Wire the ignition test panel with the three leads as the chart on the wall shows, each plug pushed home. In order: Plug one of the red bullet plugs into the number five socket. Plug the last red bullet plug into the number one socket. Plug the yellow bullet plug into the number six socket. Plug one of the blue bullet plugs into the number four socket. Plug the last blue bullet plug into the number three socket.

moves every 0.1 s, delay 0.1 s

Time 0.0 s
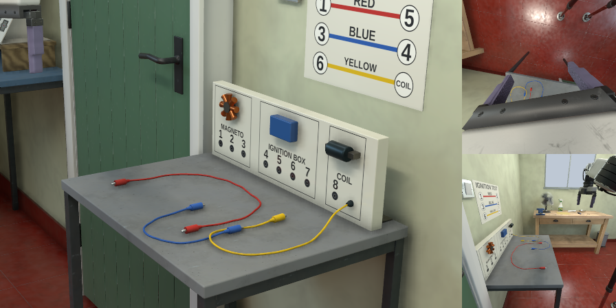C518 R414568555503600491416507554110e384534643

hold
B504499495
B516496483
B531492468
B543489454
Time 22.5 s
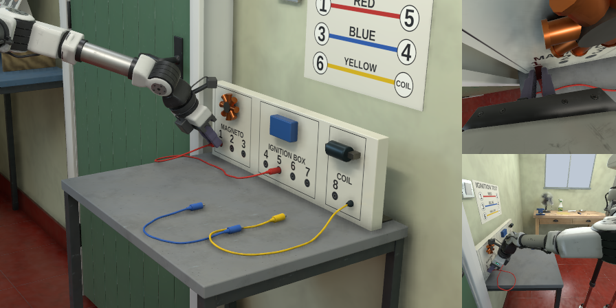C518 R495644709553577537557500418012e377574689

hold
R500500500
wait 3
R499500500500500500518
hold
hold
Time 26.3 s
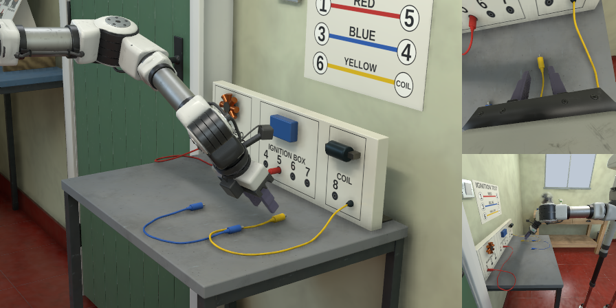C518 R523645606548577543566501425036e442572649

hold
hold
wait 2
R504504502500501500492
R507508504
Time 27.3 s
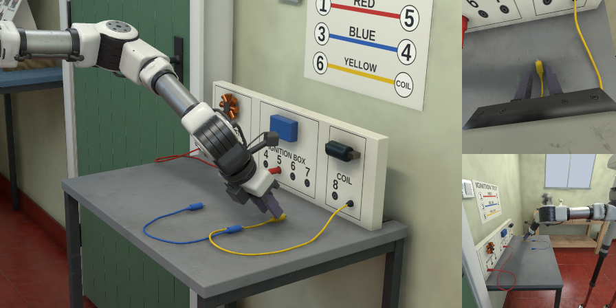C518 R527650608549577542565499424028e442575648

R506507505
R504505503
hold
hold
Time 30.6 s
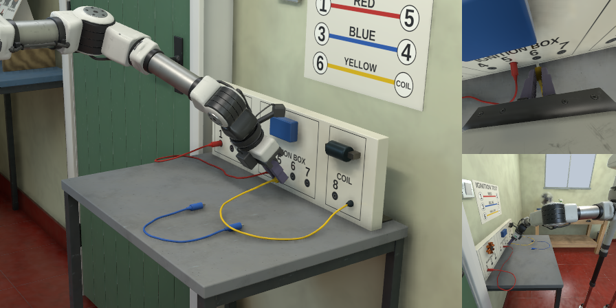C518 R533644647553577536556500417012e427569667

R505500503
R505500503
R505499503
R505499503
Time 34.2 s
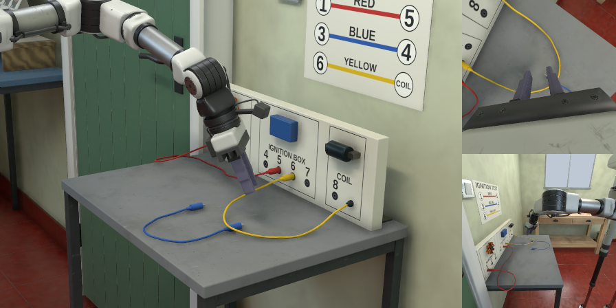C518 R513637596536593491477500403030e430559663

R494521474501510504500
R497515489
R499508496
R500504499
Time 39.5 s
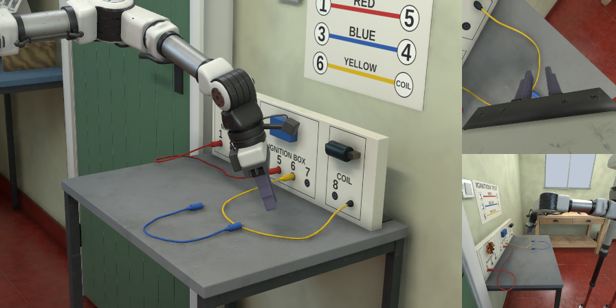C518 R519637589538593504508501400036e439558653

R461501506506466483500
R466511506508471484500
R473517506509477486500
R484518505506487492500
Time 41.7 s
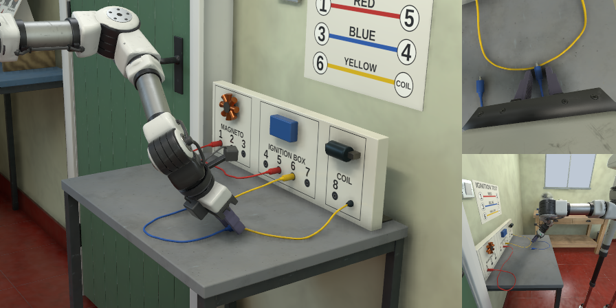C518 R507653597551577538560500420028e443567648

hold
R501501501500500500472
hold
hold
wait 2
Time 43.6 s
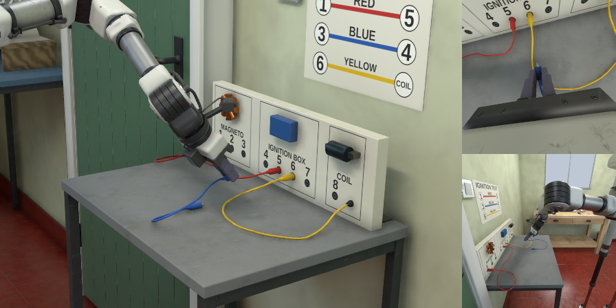C518 R506637632552576538558500419012e419550671

R508506556
R512510554500501500500
R517514547500501500500e493509506
R519515537e500510502
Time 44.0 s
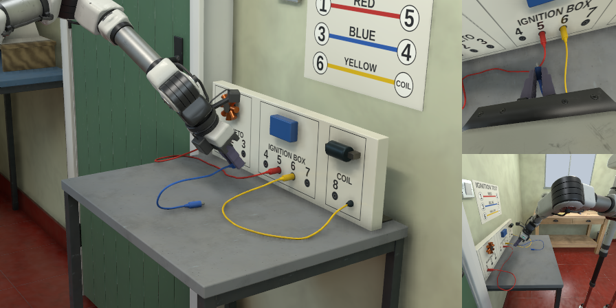C518 R510640656552577537557501418012e412553677

R516512524
R511508512
R506504504
R503501501
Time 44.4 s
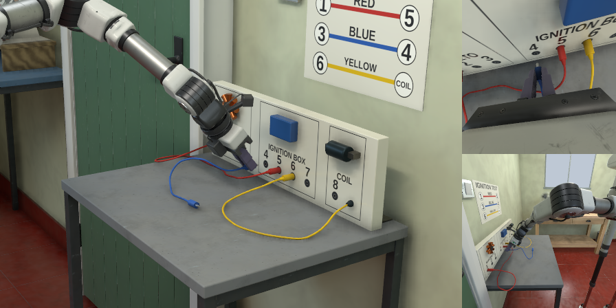C518 R516645665552577537557500418012e413556676

hold
hold
hold
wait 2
R503500502
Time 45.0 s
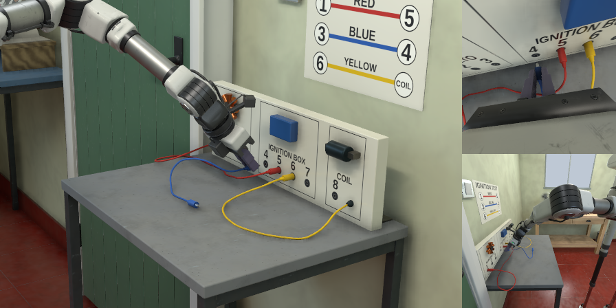C518 R517645666553577537557500418012e413556676

R505500504500501500500
R506500504
R506500504
R505500504
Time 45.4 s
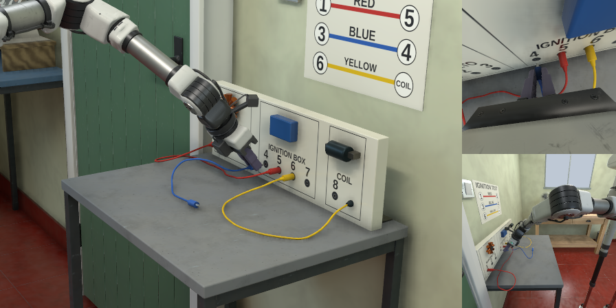C518 R519645667553577536556501417012e414557676

R505500503
R505500503
R505500504
R506500504
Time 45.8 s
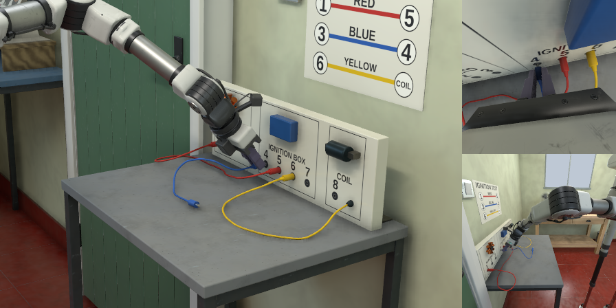C518 R521644668552577536556500417012e415557675

R507501505
R507501505
R508501506
hold
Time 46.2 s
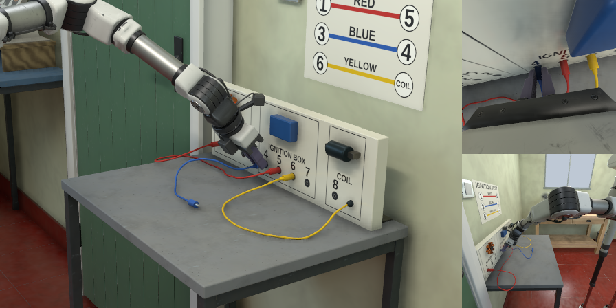C518 R522644669552577536556501417012e416558675

hold
R502500502
R499500500
R499500499
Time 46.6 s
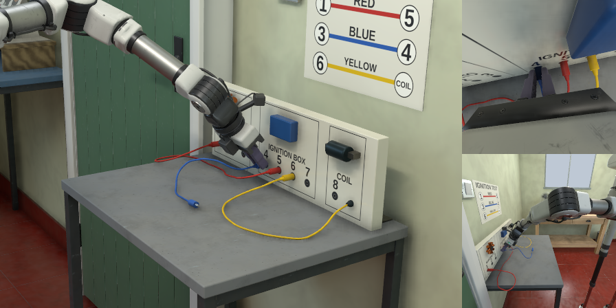C518 R522644669553577536556500417012e415558675

hold
hold
R499500499500500500518
hold
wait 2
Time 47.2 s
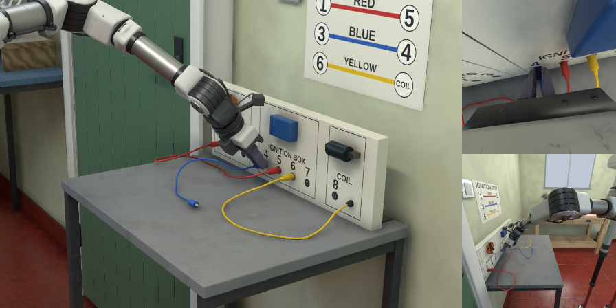C518 R522645669553576537556500417012e415558675

hold
hold
hold
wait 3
R495494497e498491500
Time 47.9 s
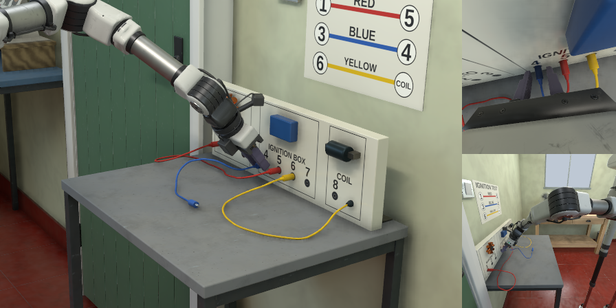C518 R522644669553577536556500417030e415558675

R488487492499502501500
R480482485496511507500
R474482479493521513506
R472485477493529516500
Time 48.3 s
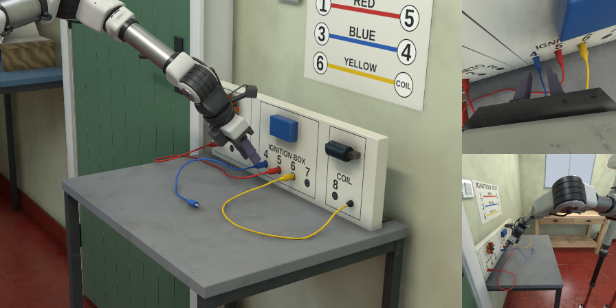C518 R514638663550583524542501409030e409547677

R471489477494533517500
R469491475496537514500
R466493473498541511500
R466496473498542504500
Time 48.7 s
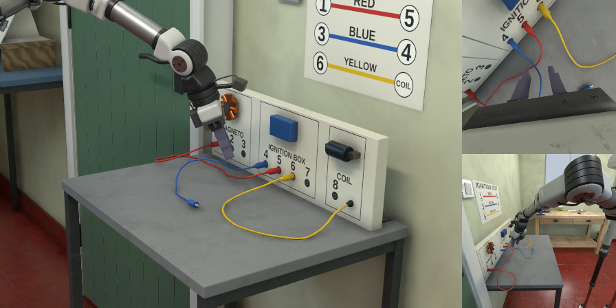C518 R500634653536593497489501401036e400542680

R467500471497542496500
R470504471494541489500
R473508471490539486500
R478514472487534486500
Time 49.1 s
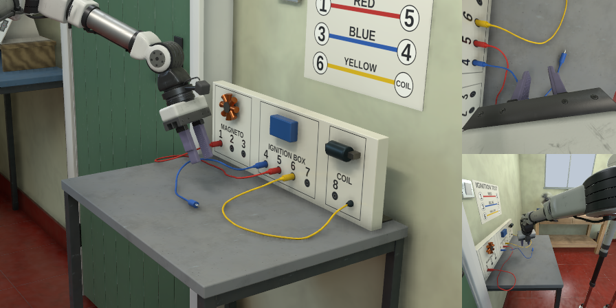C518 R485636639537585463429500429036e383557688

R483520475486528487500
R490519482490518492500
R497516490496507497500
R500510495
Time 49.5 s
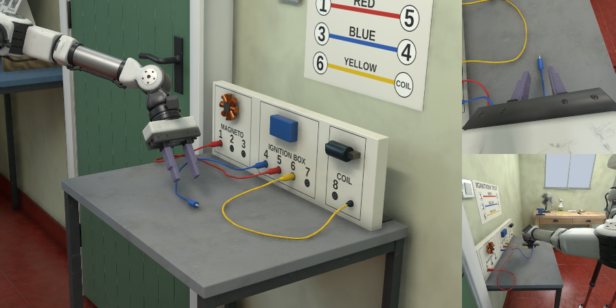C518 R481643633535577446416500446036e376577689

R500505498
R500502499
hold
hold
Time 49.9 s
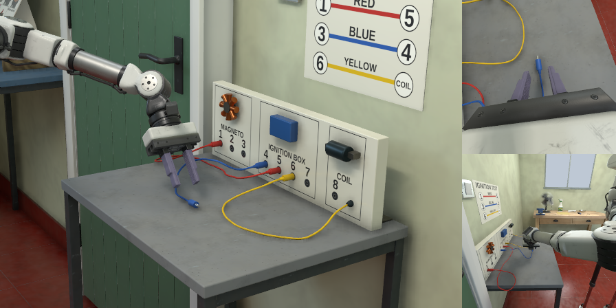C518 R481644632535577446416500446036e376578689

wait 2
R502504498500502500492
R505508495500503500500
R506512492500503500500
R506513491500504500500
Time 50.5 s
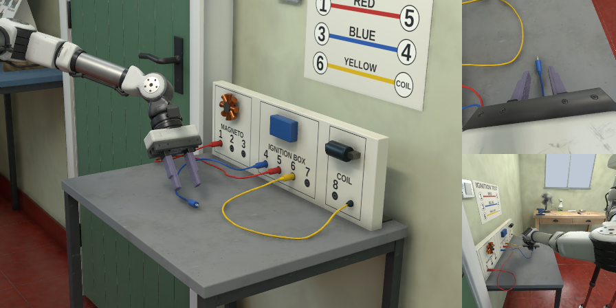C518 R482647631533577445414500449036e379580688

R506513492
R505512492
R504508494
R503505497
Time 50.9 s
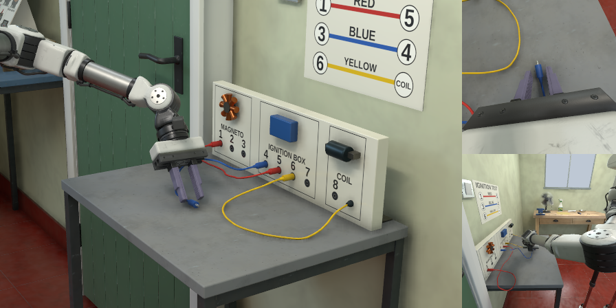C518 R485652627531577444413500451028e383583687

R501503499
R500501499
hold
R500499500500500500472
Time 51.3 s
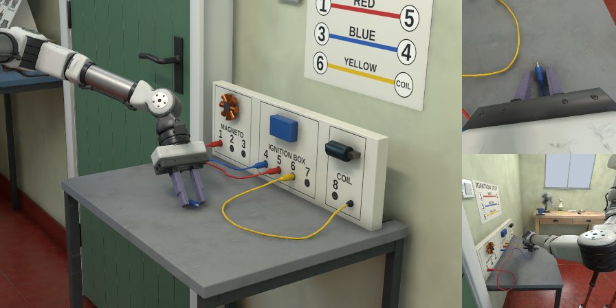C518 R485653626531577444413500451028e384584687

R500500500
hold
hold
hold
hold
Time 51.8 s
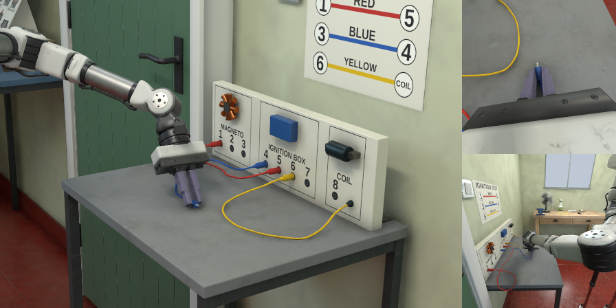C518 R485653626531577444413500451012e384584687

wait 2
R500490501
R500480504502497501500
R500472513507486506500
R500469523512474511500
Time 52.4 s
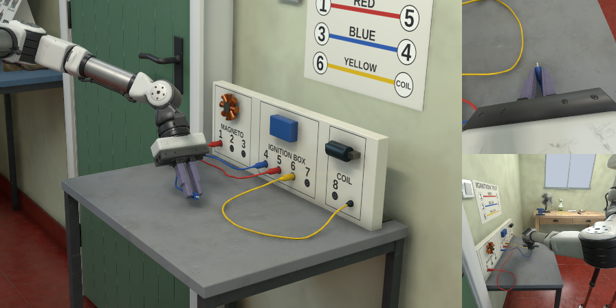C518 R485644631534582455421499439013e384574688

R501473533514466514500
R502480541512462514500
R504489548507459512500
R506496551503457507500e506473492
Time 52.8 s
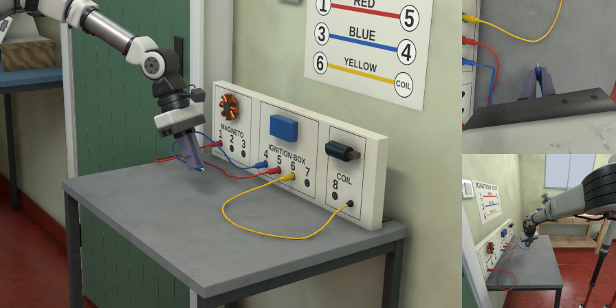C518 R487636646534593485460499408013e389545684

R510502551501457499500e502486496
R513505549501458492500e500497499
R516508545503460486500e496519506
R518510543505462483500e497535509
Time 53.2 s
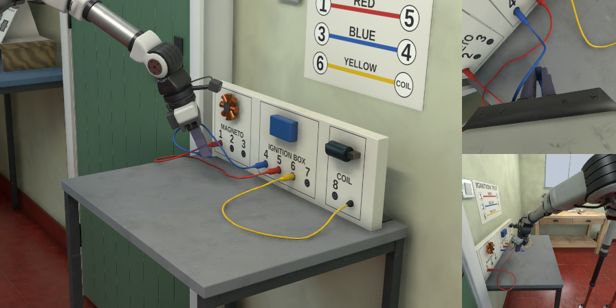C518 R492638667544589511522501402013e389545685

R522512540507468483500
R525514536507476486500
R521513525505486491500
R514509515
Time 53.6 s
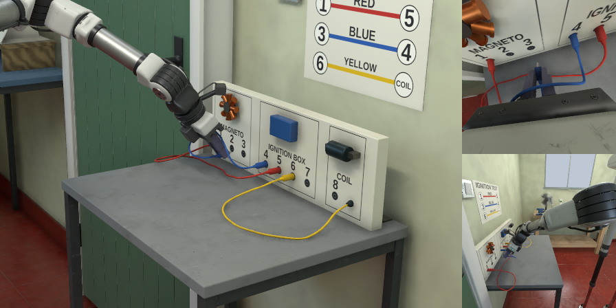C518 R502643682553577535556500417013e392560686

R507505507
R503502502
hold
R500501500
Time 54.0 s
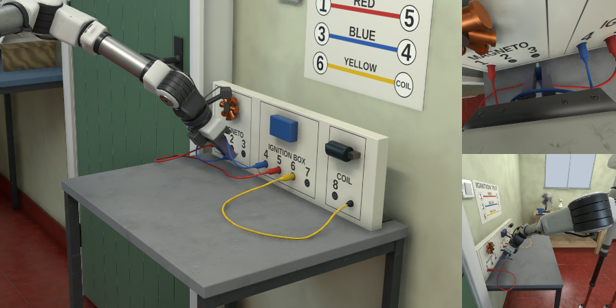C518 R504645684553576536556500417013e394562686

hold
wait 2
R502500501499500502500
R503500502497500504500
R503499503497499505500
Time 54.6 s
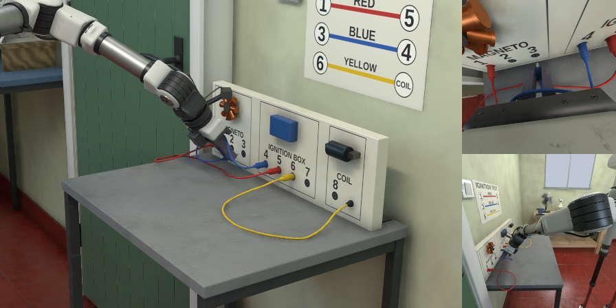C518 R505645684552578535556500417013e395561685

R503499503497500504500e510491496
R504499503497500504500
R504500503497500504500
R504500503
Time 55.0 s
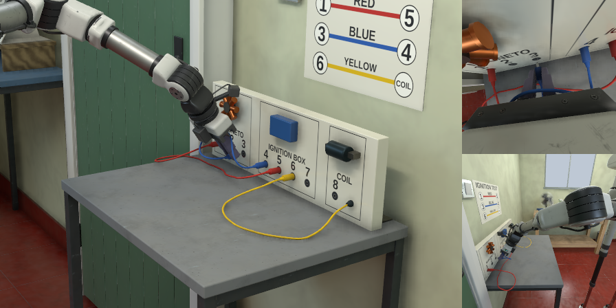C518 R506645686546583532556500417013e399558684

R504500504499500501500
R504500503
R505500504
R506500504
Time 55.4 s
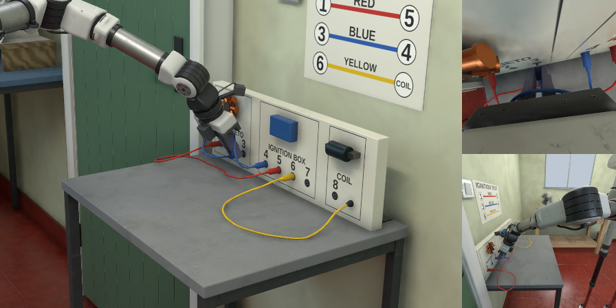C518 R508645687545584530556500417013e400559683

R506500505
R507500505501500499500
R508500506
hold
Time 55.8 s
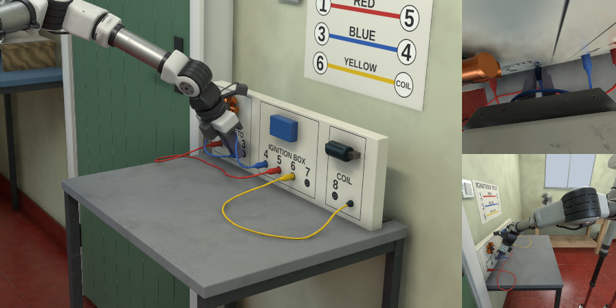C518 R509645688544585530557500418013e401559683

hold
R502500501
R499499500
R498499499
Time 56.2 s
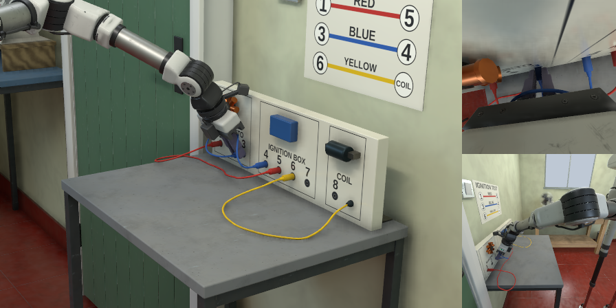C518 R509645688545584531557500418013e401559683

hold
hold
R500499500
hold
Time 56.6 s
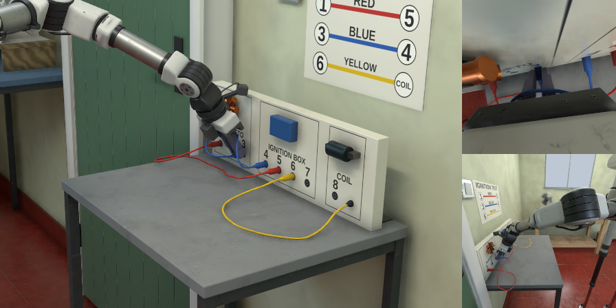C518 R509645688545584531557500417013e401559683

hold
hold
R499499500500500500517
hold
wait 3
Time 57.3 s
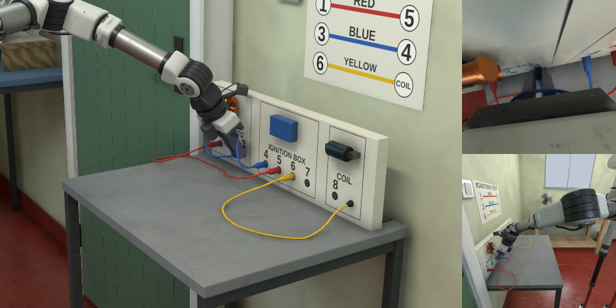C518 R509645688545584531556500417028e401559683

hold
R499498499
R495492496
R490484492
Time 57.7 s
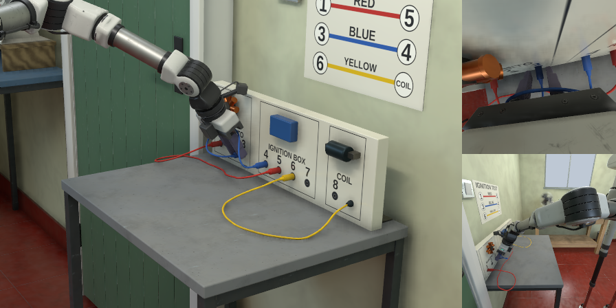C518 R508643687545584531557500417029e400558683

R483476488
R478471485500500500540
R475469483499500502540
R473469481498500503540
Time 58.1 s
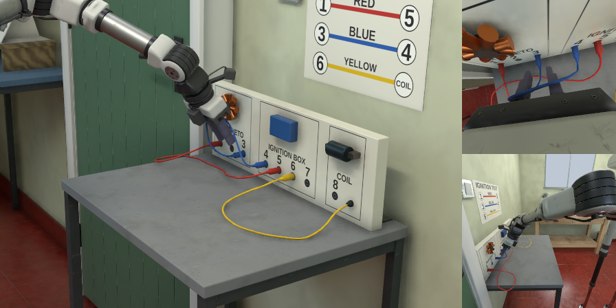C518 R498630680544585530556500417029e392548685

R472470480497500503540
R471472479497500504540e476484501
R472476480498500504540e476491502
R476481483498500503540e481492500
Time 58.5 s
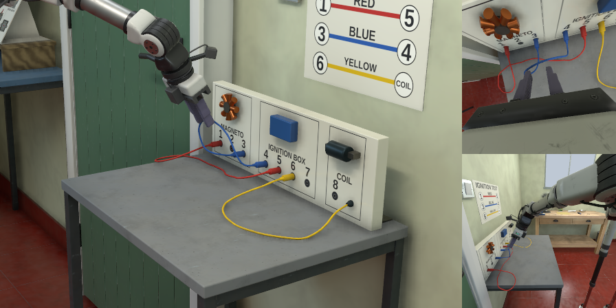C518 R486619672540587528556500417035e381540685

R484487488498500502540e486497501
R491492493499500501531e493501501
R496497497e497502501
hold
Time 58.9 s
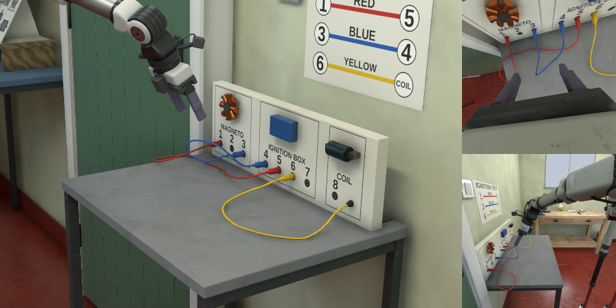C518 R482615669539588527557500418080e377540685

hold
hold
hold
hold
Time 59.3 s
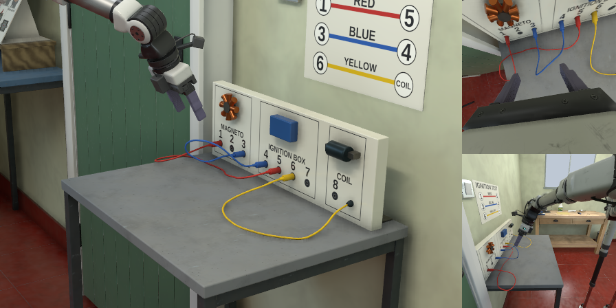C518 R482615669539588527557500418080e377540685

hold
hold
hold
hold
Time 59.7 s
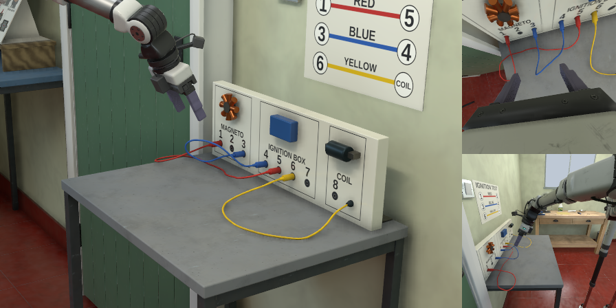C518 R482615669539588527557500418080e377540685

hold
hold
hold
hold
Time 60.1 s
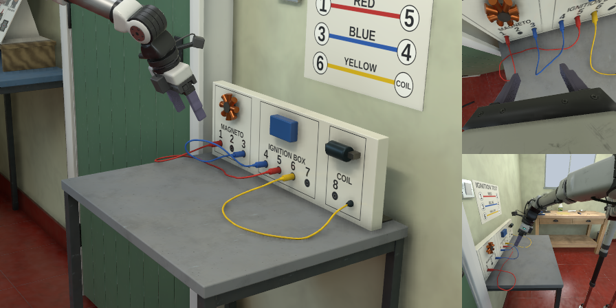C518 R482615669539588527557500418080e377540685

done
